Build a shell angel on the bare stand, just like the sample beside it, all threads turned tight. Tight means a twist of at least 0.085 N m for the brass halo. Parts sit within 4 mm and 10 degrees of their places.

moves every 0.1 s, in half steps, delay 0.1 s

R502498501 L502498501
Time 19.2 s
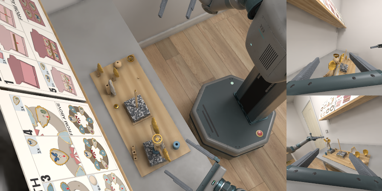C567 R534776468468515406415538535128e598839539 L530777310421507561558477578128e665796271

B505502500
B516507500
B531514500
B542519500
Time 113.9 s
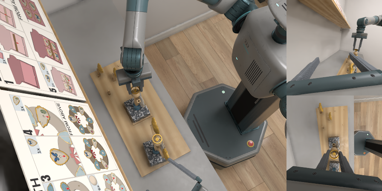C567 R491788381500600500597500525037e507699463 L513778293421507561558477578128e648795253

hold
R503498502500500500511
hold
hold
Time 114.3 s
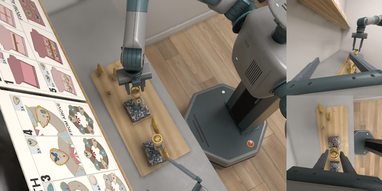C567 R492788381500600500597500524048e507699463 L513777293421507561558477578128e648795253

R501498503500486500500
R501500503500464500500
R501500503500428500500
R501500503500394500500
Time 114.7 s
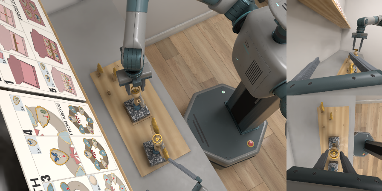C567 R492788381500600500594500533048e507700463 L513778293421507561558477578128e648795253

R501498503500368500500
R501498503500354500500e479542506
R501498503500348500500
R501498503500344500500
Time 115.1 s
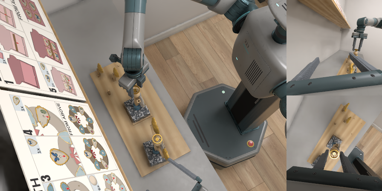C567 R491788381500600500553500585048e504705464 L513777293421507561558477578128e648795253

R501498503500344500500
R502500504498344499500e483540503
R502500504498344499500
R502498504498344499500
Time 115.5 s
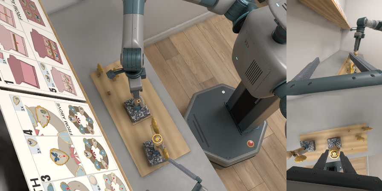C567 R491788381500600500474500597048e501711465 L513778293421507561558477578128e648795253

R501498503499344502500
R501498503499346502500
R502500501499346502500e489532498
R502498504500346500500
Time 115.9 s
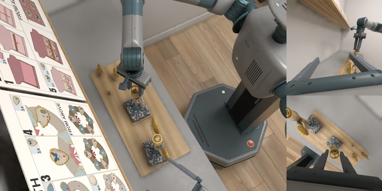C567 R491788381500600500412500547048e499717466 L513778293421507561558477578128e648795253

R502498504500344500500
R501498503500344500500
R501500503500344500500
R501500503500346500500e492530497
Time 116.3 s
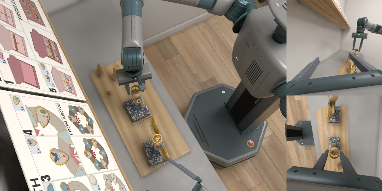C567 R491788381500600500406500467048e498721466 L513778293421507561558477578128e648795253

R501498503500346500500
R502498504500346500500
R503498502500344500500e494524494
R501498503500344500500
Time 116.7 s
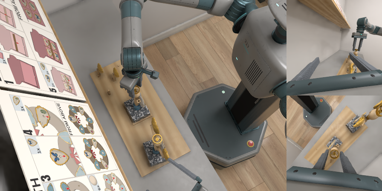C567 R491788381500600500459500409048e497726466 L513778293421507561558477578128e648795253

R501498503500344500500
R501498503500344500500
R503498502500358500500e496518495
R502500504500382500500
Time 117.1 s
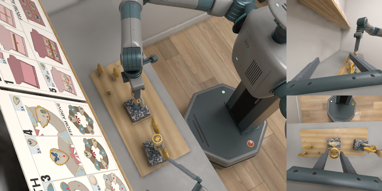C567 R491788381500600500540500408048e496730466 L513777293421507561558477578128e648795253

R502498501500416500500
hold
R501498503500478500500
hold
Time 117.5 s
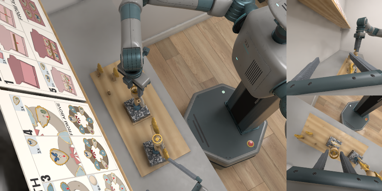C567 R491788381500600500575500434048e496731465 L513777293421507561558477578128e648795253

hold
R502500504
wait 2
R501498503500500500486
hold
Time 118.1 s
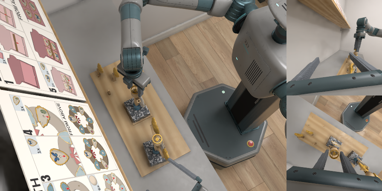C567 R491788381500600500577500436048e496731466 L513778293421507561558477578128e648795253

hold
hold
R502498504499504502496
R502498504499524502500
R501498503500552500500
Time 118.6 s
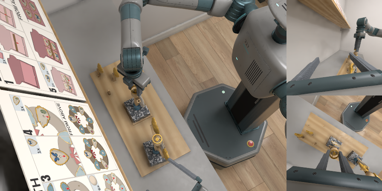C567 R491788381500600500576500435037e496731466 L513778293421507561558477578128e648795253

R501498503500590500500
R501498503500620500500
R502498504500640500500e504480498
R502498504500650500500
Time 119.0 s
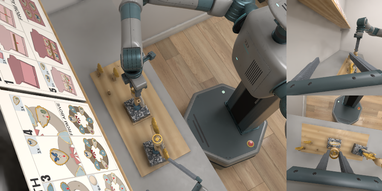C567 R491788381500600500539500408037e496730466 L513777293421507561558477578128e648795253

R502498504500654500500
R502498504500654500500
R502498504500654500500e506476499
R502498504500654500500
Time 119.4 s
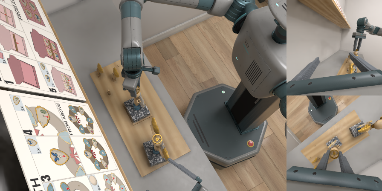C567 R491788381500600500461500408037e496727466 L513778293421507561558477578128e648795253

R502498504500654500500
R502498504501654498500e508472496
R502498504501654498500
R502498504501656498500
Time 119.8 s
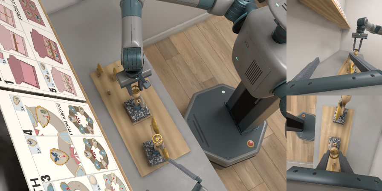C567 R491788381500600500406500465037e497723467 L513778293421507561558477578128e648795253

R502498504500656500500
R502498504500656500500e509470494
R502498504500654500500
R502498504501654498500
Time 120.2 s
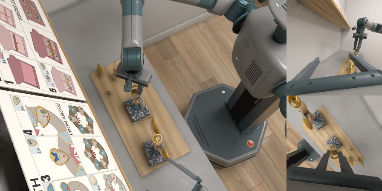C567 R491788381500600500411500545037e499719467 L513778293421507561558477578128e648795253

R502498504501654498500
R502498504500654500500e512466489
R502498504500654500500
R502498504500650500500
